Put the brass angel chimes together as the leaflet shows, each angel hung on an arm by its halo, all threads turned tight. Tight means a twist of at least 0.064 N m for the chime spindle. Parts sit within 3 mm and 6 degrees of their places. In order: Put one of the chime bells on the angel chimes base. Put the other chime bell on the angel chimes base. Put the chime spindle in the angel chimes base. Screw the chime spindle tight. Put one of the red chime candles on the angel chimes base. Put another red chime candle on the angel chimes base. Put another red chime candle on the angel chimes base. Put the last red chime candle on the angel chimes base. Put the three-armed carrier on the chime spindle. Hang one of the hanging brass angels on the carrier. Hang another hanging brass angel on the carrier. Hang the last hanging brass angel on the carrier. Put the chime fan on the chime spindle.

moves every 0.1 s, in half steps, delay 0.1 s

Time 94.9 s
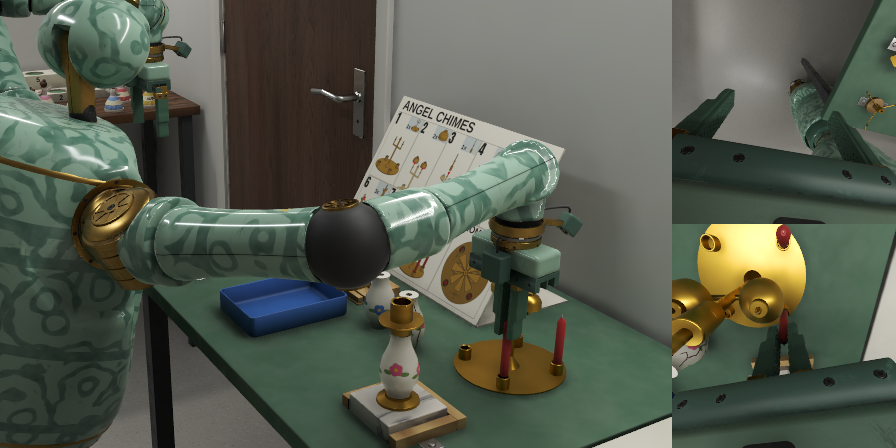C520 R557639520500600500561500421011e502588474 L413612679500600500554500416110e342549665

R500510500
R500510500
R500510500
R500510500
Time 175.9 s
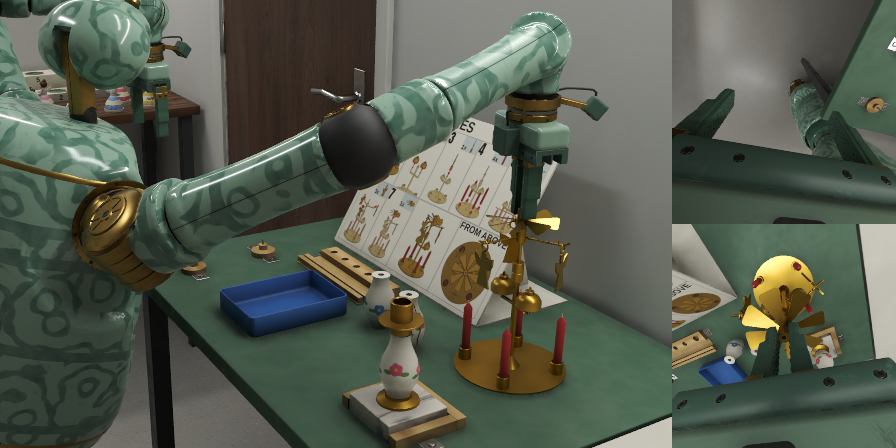C520 R563603536500600500532500405013e505568497 L413612679500600500554500416110e342549665

R498506501
hold
R500500500
hold
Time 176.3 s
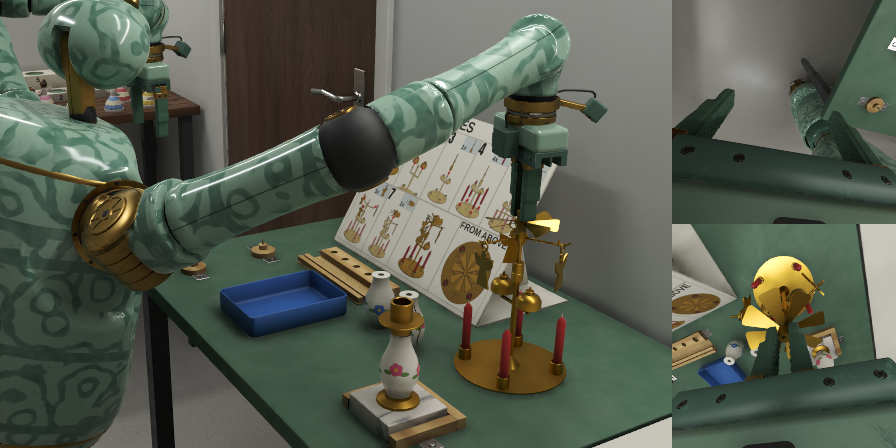C520 R563603536500600500532500405013e505568497 L413612679500600500554500416110e342549665

hold
hold
hold
hold
R500500500500500500510
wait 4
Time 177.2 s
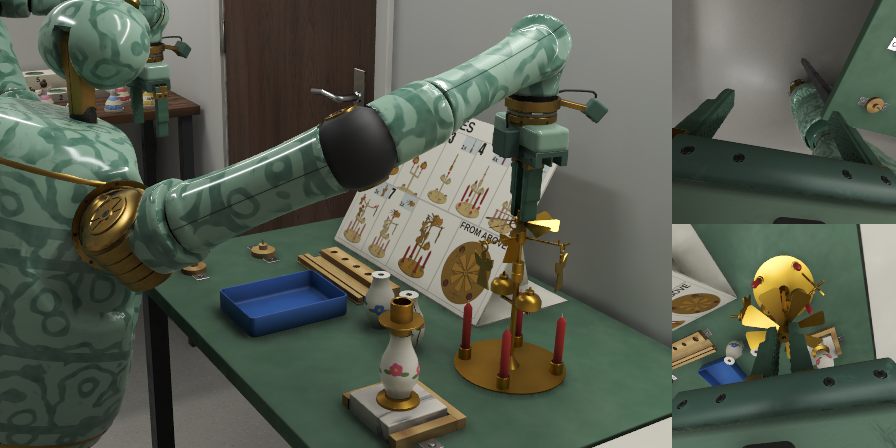C520 R563603536500600500532500405021e505568497 L413612679500600500554500416110e342549665

hold
R498498501
R498486501
R498468501500500500537
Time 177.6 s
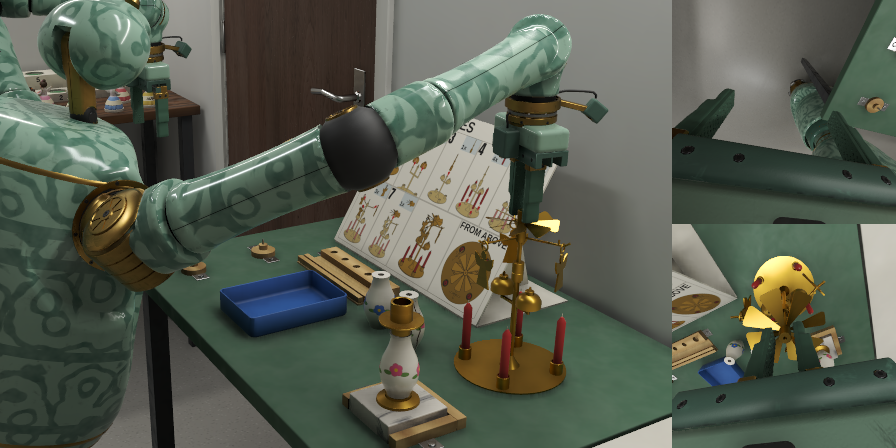C520 R563602536500600500532500405023e505568497 L413612679500600500554500416110e342549665

R489456500
R473452501
R455456504
R434460507
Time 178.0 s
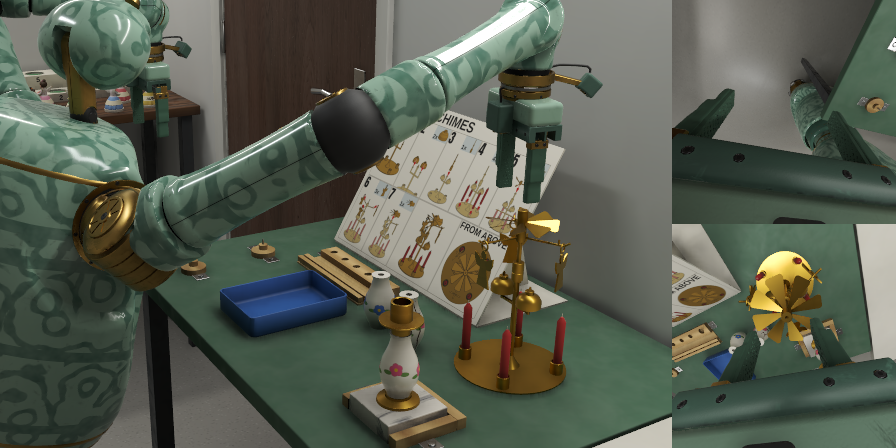C520 R558593537500600500532500405060e502563497 L413612679500600500554500416110e342549665

R422464507
R415470508
R417478507
R422484507
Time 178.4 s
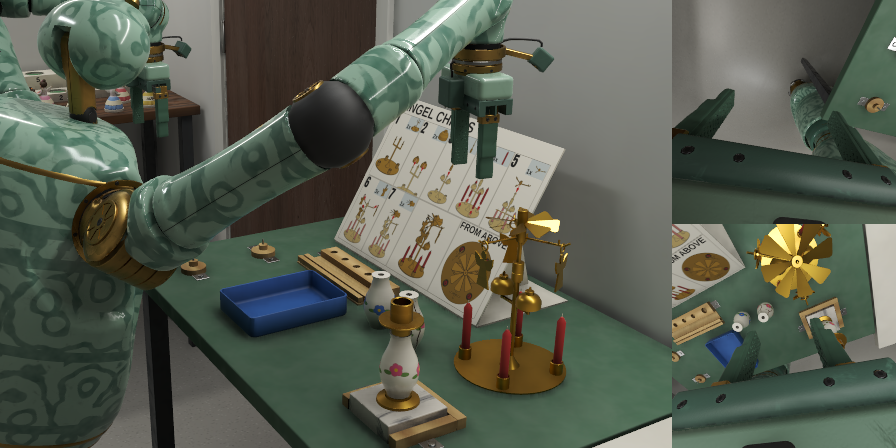C520 R540586538501600500532500405060e497560488 L413612679500600500554500416110e342549665

R434492507
R447500507
R465504504
R479508501
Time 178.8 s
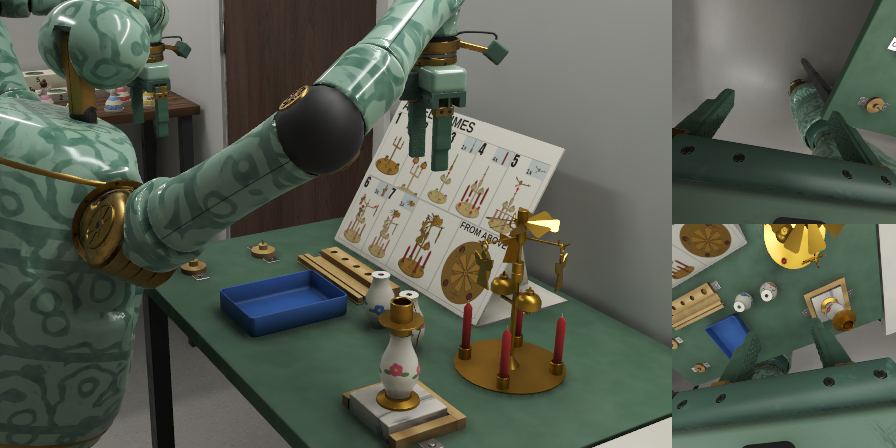C520 R529586540501600500532500405060e495561484 L413612679500600500554500416110e342549665

R489506500
hold
R498500501
hold
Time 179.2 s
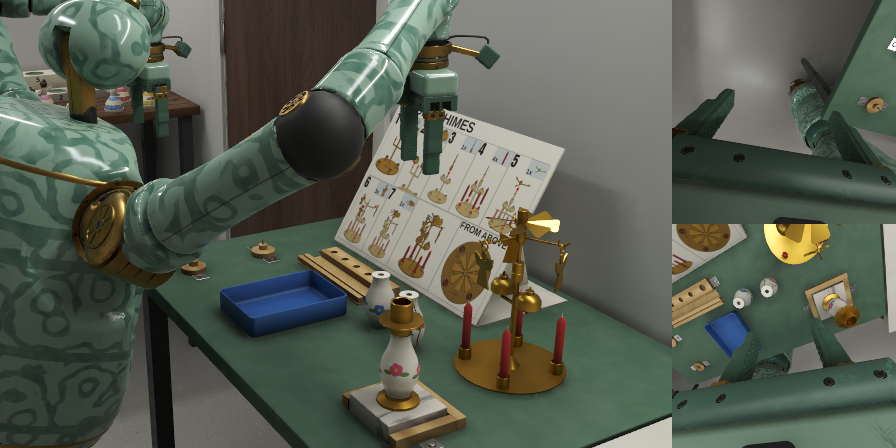C520 R528587540500600500532500405060e495561483 L413612679500600500554500416110e342549665

hold
hold
hold
hold
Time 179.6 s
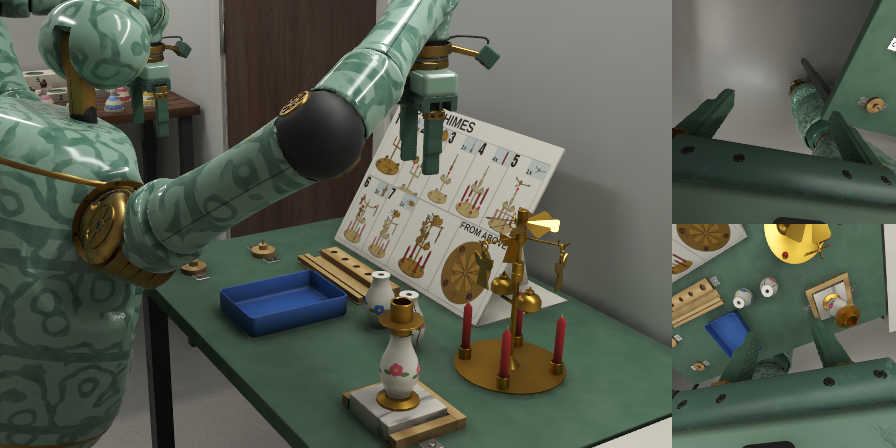C520 R528587540500600500532500405060e495561483 L413612679500600500554500416110e342549665

hold
hold
hold
hold
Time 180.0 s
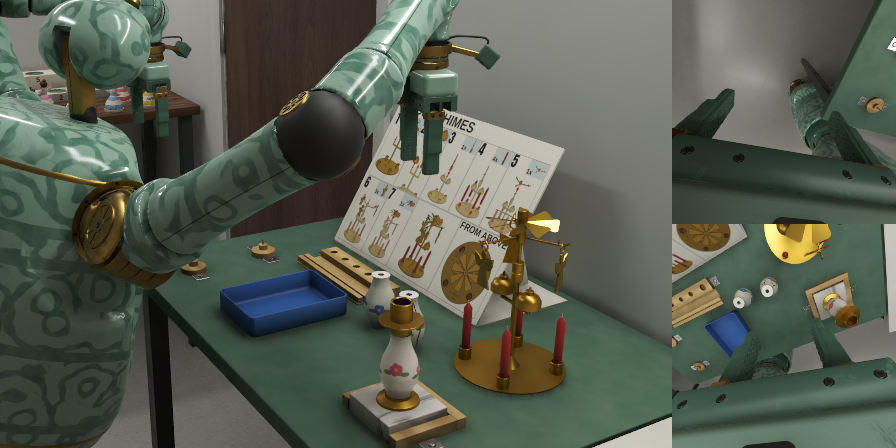C520 R528587540500600500532500405060e495561483 L413612679500600500554500416110e342549665

done
